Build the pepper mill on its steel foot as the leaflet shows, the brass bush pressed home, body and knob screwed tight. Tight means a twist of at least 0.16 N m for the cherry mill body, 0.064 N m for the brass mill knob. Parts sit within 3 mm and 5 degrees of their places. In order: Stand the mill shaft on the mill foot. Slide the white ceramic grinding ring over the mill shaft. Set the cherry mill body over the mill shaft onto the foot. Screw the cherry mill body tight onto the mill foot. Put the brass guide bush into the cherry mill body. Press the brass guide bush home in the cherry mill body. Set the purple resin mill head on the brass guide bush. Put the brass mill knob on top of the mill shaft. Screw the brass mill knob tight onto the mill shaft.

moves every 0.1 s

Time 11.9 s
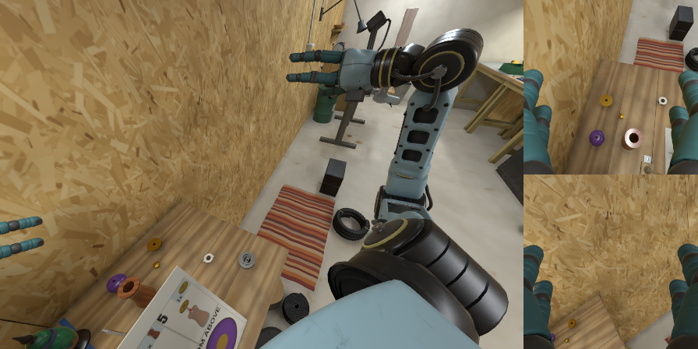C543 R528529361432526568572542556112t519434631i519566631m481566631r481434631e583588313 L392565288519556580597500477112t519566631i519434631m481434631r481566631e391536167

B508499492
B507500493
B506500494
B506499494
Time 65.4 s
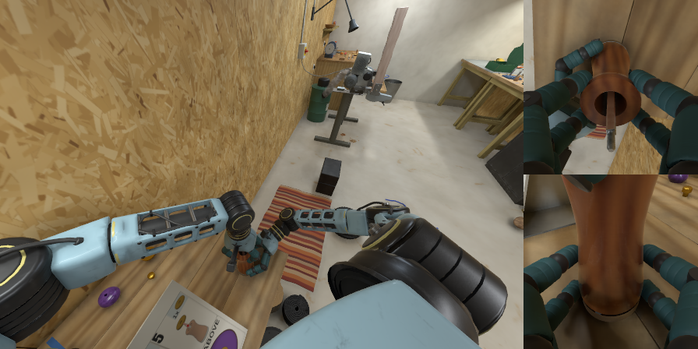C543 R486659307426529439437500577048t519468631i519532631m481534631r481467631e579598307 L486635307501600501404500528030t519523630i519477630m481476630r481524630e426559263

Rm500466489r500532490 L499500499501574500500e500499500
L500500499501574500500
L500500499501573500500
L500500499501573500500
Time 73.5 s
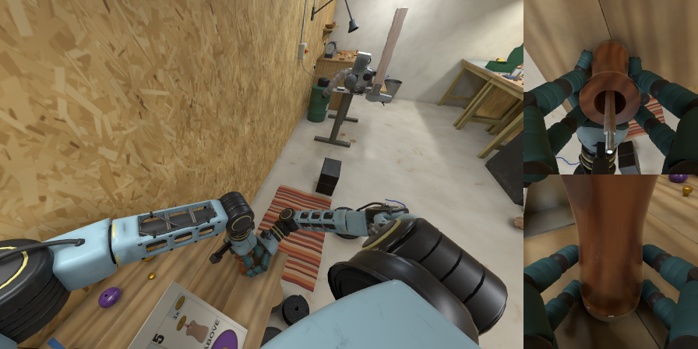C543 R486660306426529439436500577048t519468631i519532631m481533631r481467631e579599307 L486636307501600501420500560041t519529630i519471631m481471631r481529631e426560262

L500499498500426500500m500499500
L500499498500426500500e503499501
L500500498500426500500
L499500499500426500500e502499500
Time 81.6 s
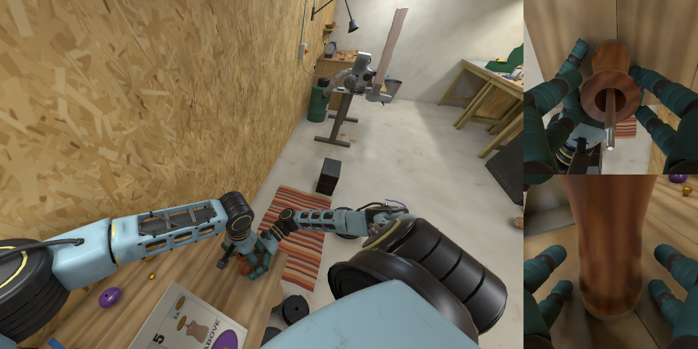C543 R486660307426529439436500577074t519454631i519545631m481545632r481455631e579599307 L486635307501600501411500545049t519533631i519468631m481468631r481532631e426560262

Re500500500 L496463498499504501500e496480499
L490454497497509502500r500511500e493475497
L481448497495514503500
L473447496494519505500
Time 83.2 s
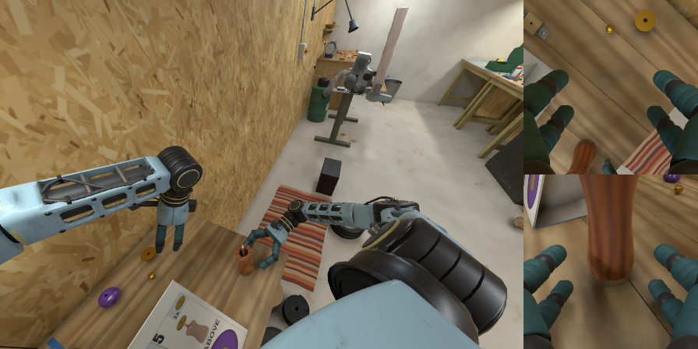C543 R494656314426529439436500577075t519454631i519545631m481545632r481455631e583595308 L436609309460591489474500596072t519544631i519456631m481456631r481544631e413542255

L455526501498521512500
L456530501499521512500
L456534502500521512500
L457539503500521512500
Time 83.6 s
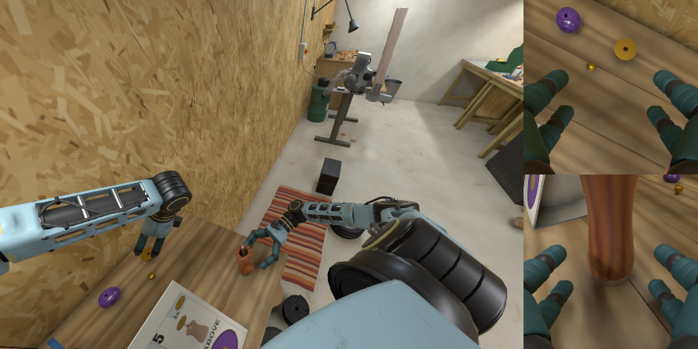C543 R494657314426529439436500577075t519454631i519545631m481545632r481455631e583595308 L421619311446584500498499600072t519544631i519456631m481456631r481544631e409544253

L458544504500521511500
L460548505501521511500e494517498
L461551506502521511500
L465551507502520510500
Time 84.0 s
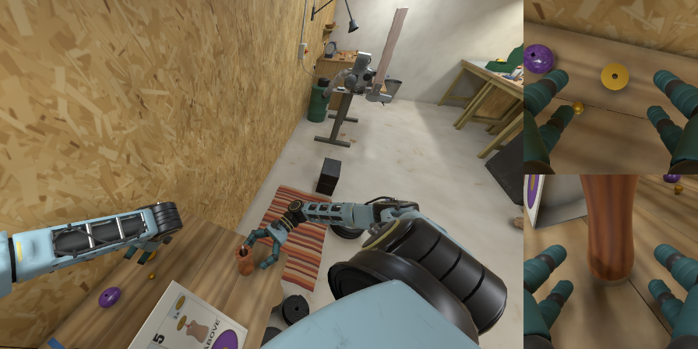C543 R495657314426529439436500577075t519454631i519545631m481545632r481455631e582595308 L407636314437577514521500598072t519544631i519456631m481456631r481544631e407550252

L470547506502517509500e494532495
L478536504502513506500e495529496
L487522501502508504500
hold
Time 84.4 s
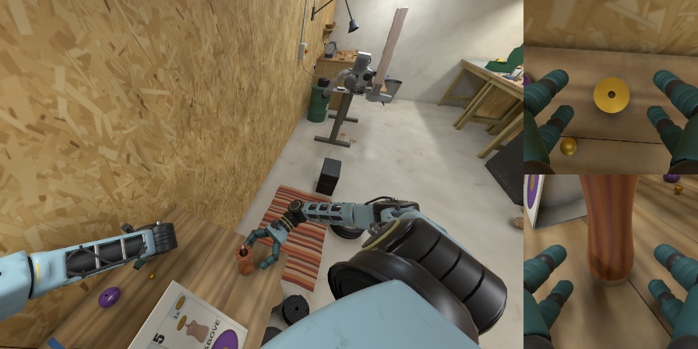C543 R495657314426529439436500577075t519454631i519545631m481545632r481455631e583595308 L400646316435572524534500594072t519544631i519456631m481456631r481544631e405559251

hold
hold
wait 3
L499500499
L499500499
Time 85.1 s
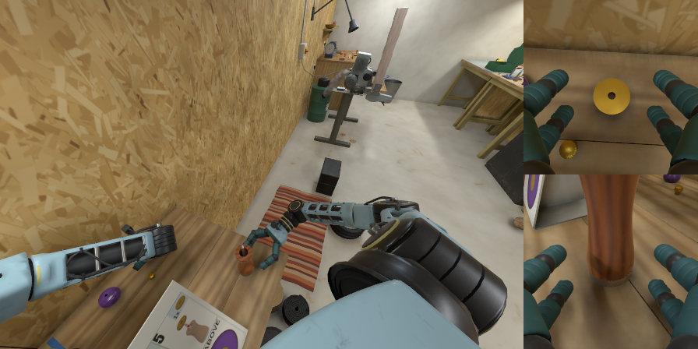C543 R495657314426529439436500577075t519454631i519545631m481545632r481455631e583595308 L400647316435572525535500594072t519544631i519456631m481456631r481544631e405559251

hold
hold
L496508501t500496500i500505500m500505500r500495500e500512499
L491517503e500521497
L487524504500500499500t500496500m500505500e501526497
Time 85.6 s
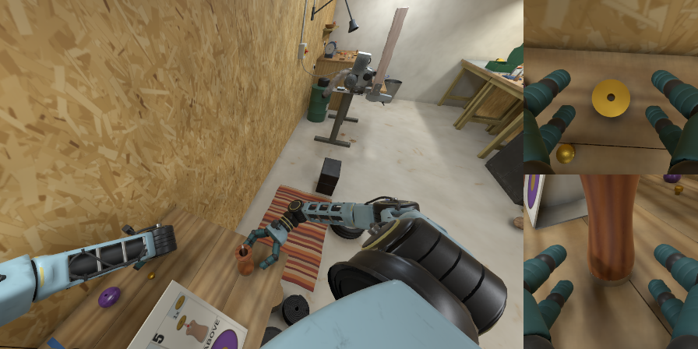C543 R494656314426529439436500577075t519454631i519545631m481545632r481455631e583595308 L399649317435572524535500594067t519542631i519459631m481459631r481541631e405562250

R500499499 L486527504t500497500i500505500m500506500r500495500
L487525503t500489499i500516498m500517498r500483498
L489521502t500496500i500506500m500507500r500493500
L493513501t500501500i500498500m500497500r500503500
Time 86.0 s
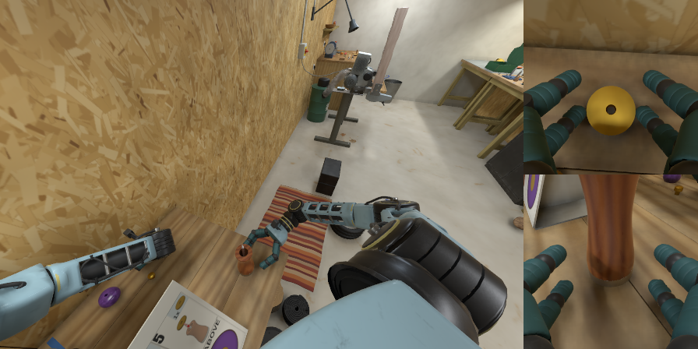C543 R495656314426529439436500577075t519454631i519545631m481545632r481455631e583594308 L394658318435572524535500594049t519534631i519469631m481470630r481530631e407570250

Lm500491501
Lm500492500r500508500
Lt500495500i500505500m500505500r500495500
Lt500495500i500505500m500505500r500495500
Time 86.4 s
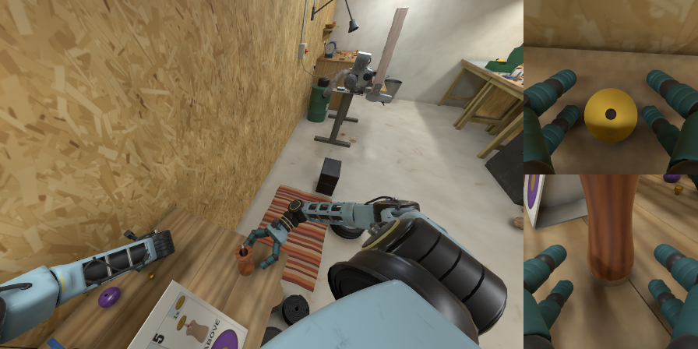C543 R495656314426529439436500577075t519454631i519545631m481545632r481455631e583594308 L393660319435572524535500594058t519538631i519463631m481462631r481538631e407571250

Lt500495500m500505500r500495500
Lt500495500i500504500m500505500r500495500
Lt500496499i500507499m500506499r500494499
Lt500487497i500520495m500520495r500480495
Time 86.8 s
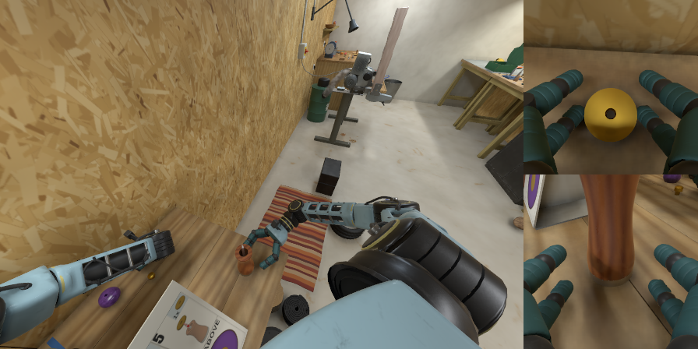C543 R495656314426529439436500577075t519454631i519545631m481545632r481455631e583594308 L393660319435572524535500594045t519531631i519469631m481468631r481532631e407571250

Lt500480494i500531489m500532489r500468489
Lt500501501i500497501m500502501r500498501
Lm500501501r500499501
hold
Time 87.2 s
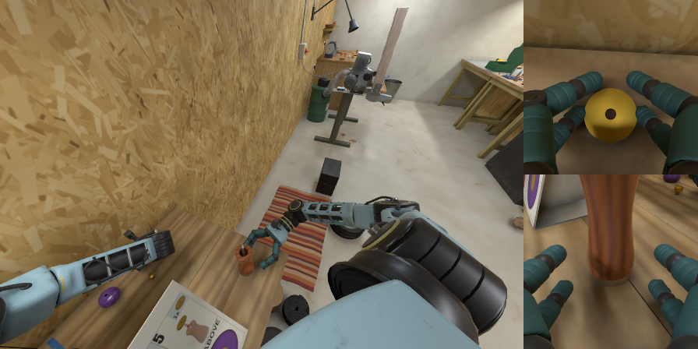C543 R495656314426529439436500577075t519454631i519545631m481545632r481455631e583594308 L394660319435572525535500594028t519524630i519481629m481468631r481531631e407571250

Lm500503500
Lr500497499
Li500498500m500504500r500496500
hold
Lm500505499r500496499
L500493498r500495499
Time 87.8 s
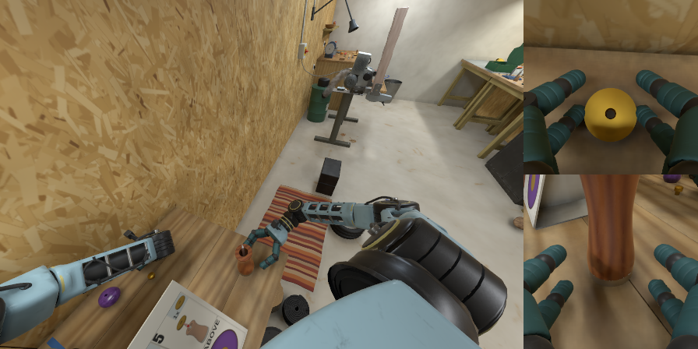C543 R495656314426529439436500577075t519454631i519545631m481545632r481455631e583594308 L393660319435572524535500594042t519529631i519471631m481468632r481531632e407571250

L500482499
L505468499500503500500m500506499
L514457499500508501500r500494499
L528453500501513501500
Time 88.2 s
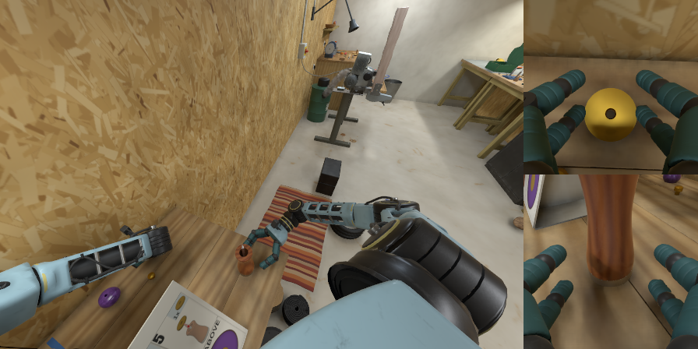C543 R495656314426529439436500577075t519454631i519545631m481545632r481455631e583594308 L396651319436572527539500592043t519529631i519470631m481469631r481531631e404565249

L540455501501517502500
L550459502501520501500m500507499r500493499
L554461502500522501500
L555462500500523500500m500508498e504470502
